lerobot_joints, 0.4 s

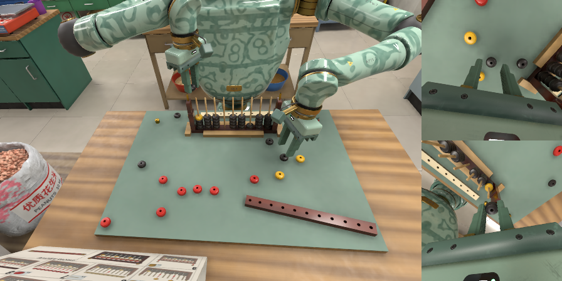R joints 97 35 -75 128 146 -129 84, 345 -120 200, 0 -2 -100, 84 -55 1, 22. L joints 88 43 -90 109 110 -91 23, 464 149 72, 6 -16 -98, -94 -34 0, 36. Torso joints 338. Base. Camera 902 6 563, -68 -11 -73, -8 99 -8
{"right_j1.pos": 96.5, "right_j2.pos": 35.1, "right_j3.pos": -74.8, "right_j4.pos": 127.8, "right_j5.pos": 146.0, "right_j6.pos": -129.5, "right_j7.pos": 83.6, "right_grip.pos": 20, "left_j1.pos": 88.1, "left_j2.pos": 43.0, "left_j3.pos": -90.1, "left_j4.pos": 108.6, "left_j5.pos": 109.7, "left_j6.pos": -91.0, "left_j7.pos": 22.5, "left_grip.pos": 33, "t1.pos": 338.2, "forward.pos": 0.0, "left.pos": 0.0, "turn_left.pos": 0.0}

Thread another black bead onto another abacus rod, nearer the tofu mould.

{"right_j1.pos": 94.7, "right_j2.pos": 18.5, "right_j3.pos": -76.1, "right_j4.pos": 118.5, "right_j5.pos": 141.3, "right_j6.pos": -129.6, "right_j7.pos": 83.0, "right_grip.pos": 0, "left_j1.pos": 88.1, "left_j2.pos": 43.0, "left_j3.pos": -90.0, "left_j4.pos": 108.7, "left_j5.pos": 109.7, "left_j6.pos": -91.0, "left_j7.pos": 22.6, "left_grip.pos": 33, "t1.pos": 338.3, "forward.pos": 0.1, "left.pos": -0.1, "turn_left.pos": 0.0}
